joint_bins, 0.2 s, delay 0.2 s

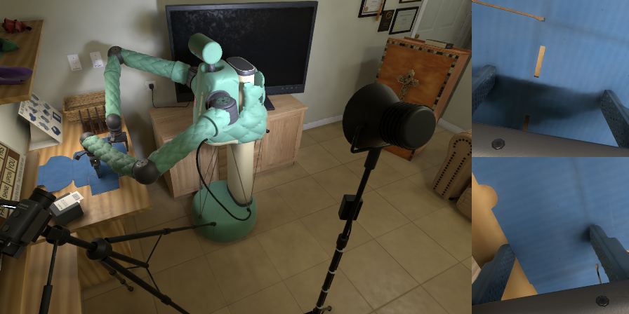R joints 108 36 -126 119 -93 59 -5, 654 -113 135, 6 1 -100, 99 -9 5, 79. L joints 81 30 -91 96 81 -85 67, 790 37 135, 1 0 -100, 1 -100 0, 110. Torso joints 600. Base. Camera 620 1563 1247, -33 -72 -61, -91 41 1

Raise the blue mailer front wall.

122 140 133 129 132 110 110 181 129 128 126 128 129 129 128 255 128 128 128 128
